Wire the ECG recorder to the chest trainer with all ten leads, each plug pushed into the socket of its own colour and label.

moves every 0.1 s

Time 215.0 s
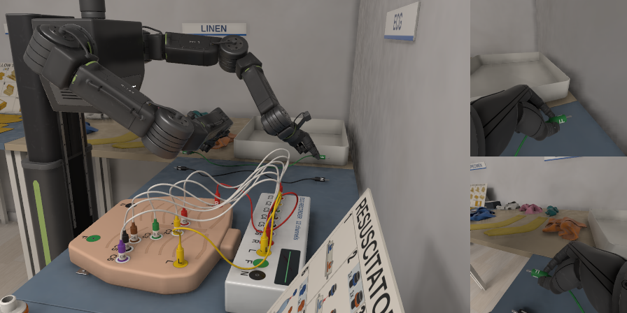C517 R460593561437577513520500598001t514529605i513550606m506538554r491535548l482535544e460554462 L562590546563576487482498402004t513474604i513453606m506463554r492466549l482466544e494514578

R505443447498498488500t501510497i502490497m499500500e509461444 L462432496485483514500t501490497i501509497r500499499l500499499e494431514
R508447437498498485500t501511496i502489496m500500499r500501499l500500499e502459439 L451440488483480517500t501490497i502511496m500500499e489428501
R510452430498498483500t501512496i502487496e494460436 L442448481482479518500t501489497i502512496e485430493
R511458426498498483500t501513496e485463435 L437457475482478518500t501488496i502513495r499499499l500499499e484441491
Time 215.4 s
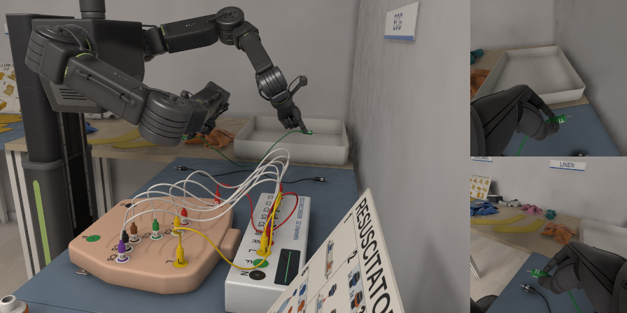C517 R464576542450586511519499598001t514530604i514550606m505537554r492536548l482535543e462541443 L549570543554583483503478402003t513473604i513453606m506462554r492465548l482466544e492492581

R513463424497498482500i501487495m500501499 L433464470482478518500m500500499e483450490
R514468423497498482500 L432471466482479518500r500499499e486463492
R515472422497498482500 L431476462482479518500e486468489
R516475422497498482500 L430480459483480517500e489477490
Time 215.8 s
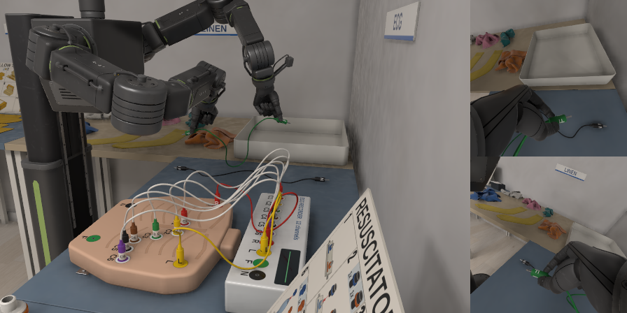C517 R469566518469595508517497598001t514529605i513549605m505538553r492536548l482535543e454530422 L527560532543587477530462413003t513473604i513454606m506462553r492464547l482465543e486477578

R516478422497497483500 L430484456483480517500e492485490
R517481422497497483500 L431487454484481517500e496493492
R517484424497498483500 L433491453484482516500e499498491
R515488434497498485500 L442493458486484514500e501501491
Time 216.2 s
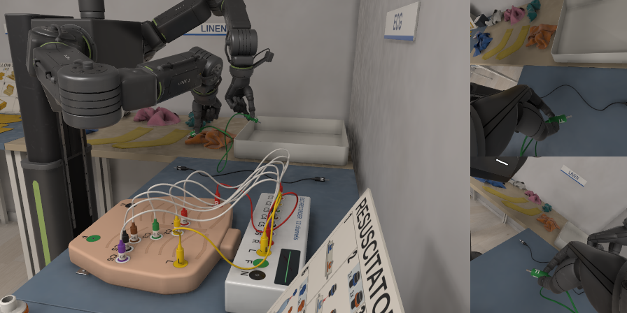C517 R476559493487599506514496599001t514529605i513549605m505538553r492536548l482535543e438524407 L506556517533589469554455429003t513473604i513454606m506462553r492464547l482465543e484473575

R512491449497499488500 L455495467489488511500e502503492
R508495467 L470497479492492508500e502503495
hold
Rt500509497i501491497
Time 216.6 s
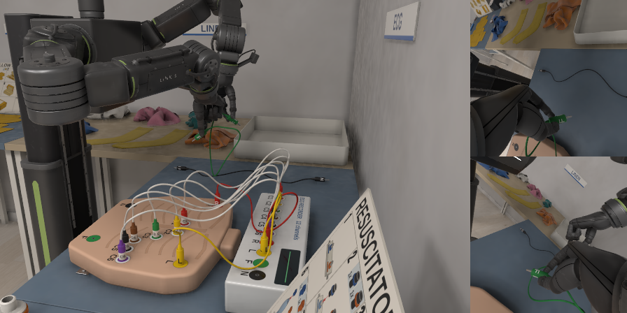C517 R480557479498600504513496599001t514529605i513549605m505538553r492536548l482535543e429522401 L494554508529588463566454440003t513473604i513454606m506462553r492464547l482465543e484473573

R500499499499500499500t500506498i501494498m500499501 L497500500t502492498i502508497
Rm500499502r500500501l500500501 Lt502495499i501505498
Rl500500502 Lt502494499m500500502r500501501l500501501
Rm500500502r500499502 Lt501494499r500501502l500501502
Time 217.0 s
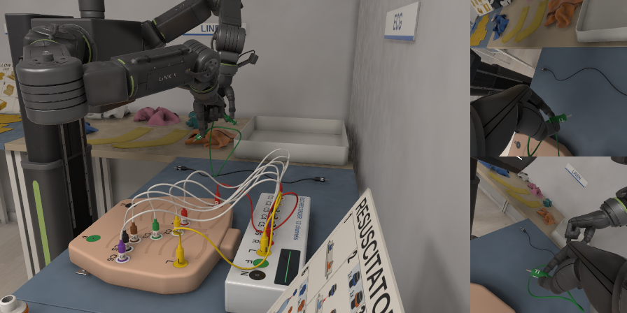C517 R480557479498600503513497599002t514529605i513550605m506537554r492536548l482535544e429521401 L493554508528588463567454441004t514474604i514453606m506462553r492464547l482465543e484473573

hold
R500500502
R500500503 L500500502
hold
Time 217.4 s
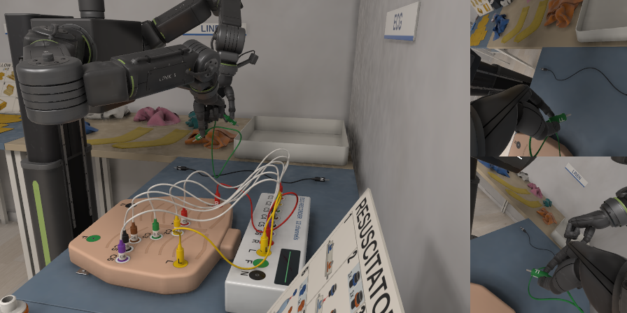C517 R480557479498600503513497599002t514529605i513550605m506537555r492535550l482535545e429522401 L493554508528588463567454441004t514474604i514453606m506462555r492465549l482466545e484473573

L499500502
L499500502
Lt500494498m500501501
hold
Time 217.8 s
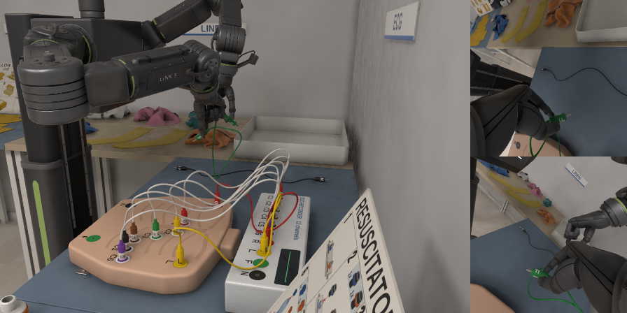C517 R480557479498600503513497599002t514529605i513550605m506537555r492535550l482535545e429522401 L494555508528588463567454441003t514474604i514452606m506463555r492465549l482466545e484473574

B500499500
B500491500
B501479500
B501470500
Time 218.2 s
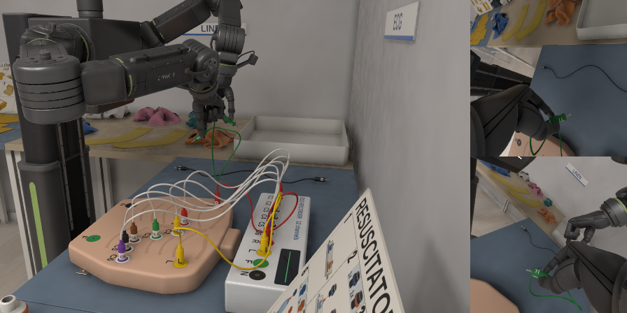C517 R479557475498600503513498599002t514529605i513550605m506537555r492535550l482535545e429522397 L493555504528588462567454442003t514474604i514452606m506463556r492465549l482466545e484473570

B501471500
B500482500
hold
R500498510
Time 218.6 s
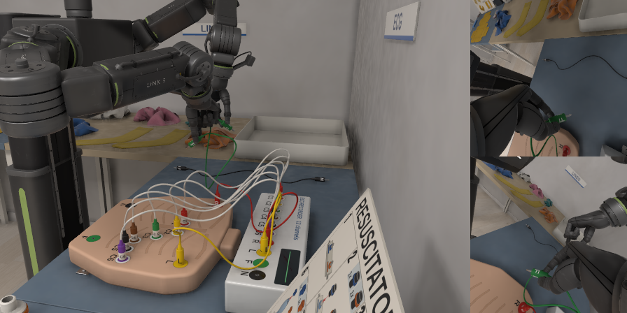C517 R478557466498600504513496599002t514529605i513550605m506537555r492535550l482535545e427522389 L491555495528589463566454441003t514474604i514452606m506463556r492465549l482466545e482473562

hold
hold
hold
hold
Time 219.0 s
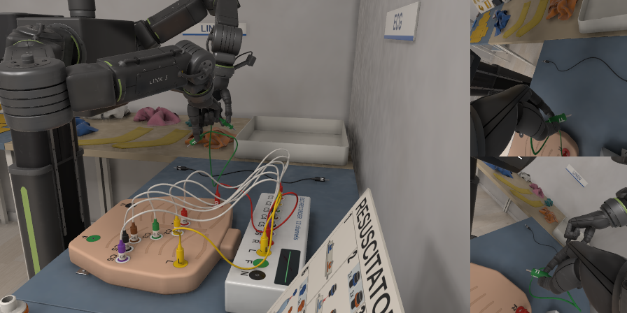C517 R478557467498600503513497599002t514529605i513550605m506537555r492535550l482535545e427522390 L491555496528588463567454441003t514474604i514452606m506463556r492465549l482466545e482473562

hold
hold
hold
hold
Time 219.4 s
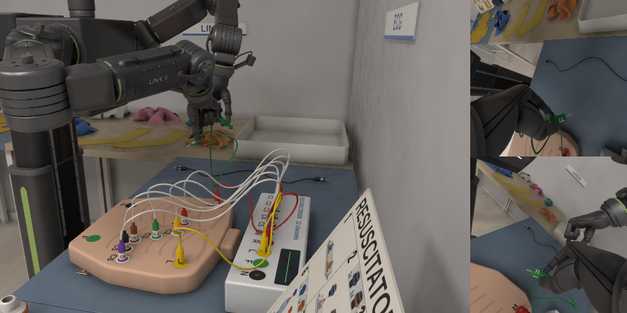C517 R478557467498600503513497599002t514529605i513550605m506537555r492535550l482535545e427522389 L492555496528588463567454441003t514474604i514452606m506463556r492465549l482466545e482473562

Rt499507498m500500501l501499500 Le502504501
Le508515506
Le513525511
L499499501e515533513
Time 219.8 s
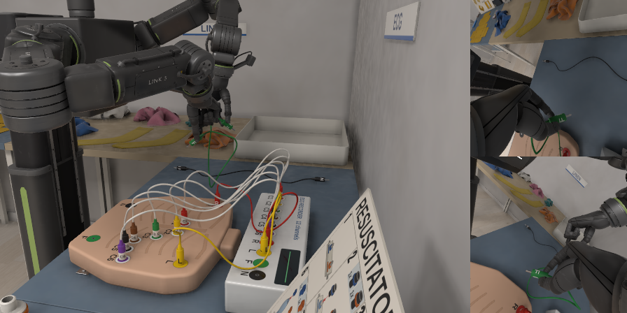C517 R478557467498600503513497599002t513529605i513550605m506537556r492535550l482534545e427522389 L491555496528589463567454441003t514474604i514452606m506463556r492465549l482466545e484476563

R501498496500500499500 L496499497499499501500e514533510
R503496488499499497500 L490498491497497501500e510525503
R507495472499499494500 L477497480494493504500
R512494457498499490500 L463498468491489507500
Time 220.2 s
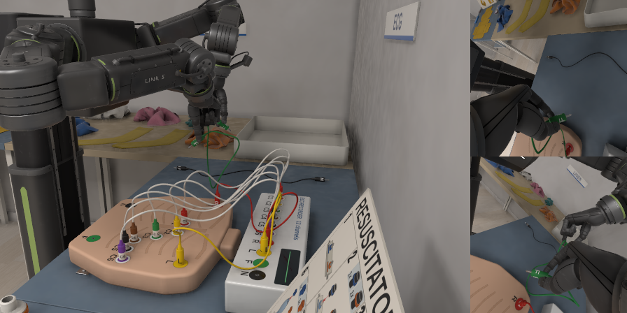C517 R480556462502600503512497599002t513529605i513550605m506537556r492535550l482534545e425521388 L487554492528588461570454446003t514474604i514452606m506463556r492465549l482466545e488485565

R515495444498499486500 L452500459489487510500
R517496438498499484500 L446502453487485512500t500493498i501507498
R519497435497499483500t501507498i501493498 L444503451486485513500t500492498i501508498
R519498434497498483500t501508498i501491498 L444505450485484514500t500491498i501510497m500499499r500500499l501500499
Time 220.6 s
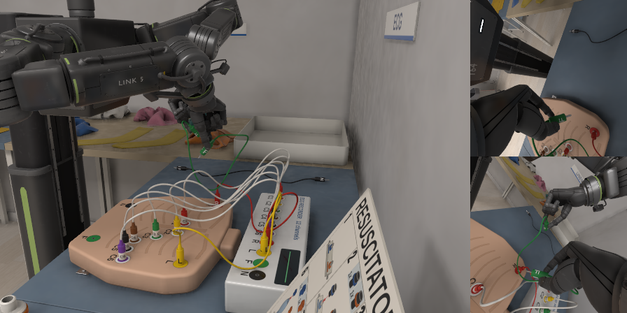C517 R486555442519598501510496599002t513529605i513550605m506537556r492535550l482534545e414520384 L471555476524585453583457465003t513473604i513452606m506463556r492465549l482466545e489488557

R520500435497498482500t501509497i501490497m500500499r500501499l500501500 L445507449484484514500t501490497i502511496m500499498
R520502436497498482500t501510497i502489496m500500498l500501499 L446509448484484514500t501488496i502512495r500499498
R520505438497499481500t501512496i502488495r500501498 L447511447484484514500i502513495m500500498l500499499
R520507439496499481500t501513496i502487495m500500498l500501498 L448513446484483515500
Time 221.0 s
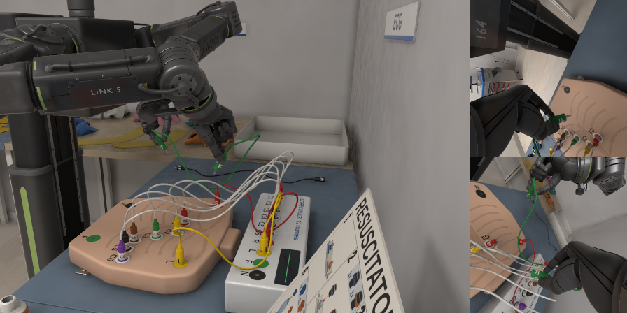C517 R494556421539592500507497600001t513529605i513549605m506537555r492536548l482535544e407519383 L454558458522580444593466487003t513473604i513453606m506462554r492464548l482465543e488492546

R521510442496499480500m500500498 L450517446484483515500e493523459
R521513444496499479500 L453520446483483515500e492533459
R522518449496498478500t502513496r500500499e499506501 L455524446483483515500e490546460
R522523454496498478500e501503501 L457528447482483515500e490568465
